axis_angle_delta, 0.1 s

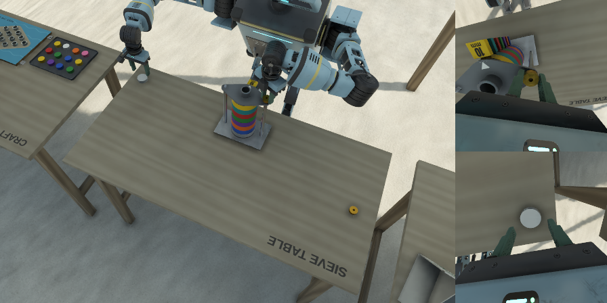R 367 -559 58, 0 0 -100, 0 -100 0, 66. L 441 88 260, -1 0 -100, 42 91 0, 29. Base. Camera 1266 298 1241, -48 -21 -85, -42 91 1

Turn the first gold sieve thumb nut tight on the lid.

left position: 0.0 0.0 -0.1; rotation: -0.02 0.00 -1.00 24.9; gripper: 0.0
